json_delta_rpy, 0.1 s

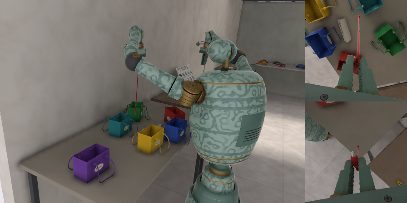R 569 -328 433, 1 15 -99, 100 -9 -1, 11. L 516 265 433, -2 -16 -99, 100 -9 0, 11. Base. Camera -738 973 688, 80 -52 -31, -53 -85 6

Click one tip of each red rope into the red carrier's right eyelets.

{"right": {"grip": 0.00}, "left": {"grip": 0.00}}
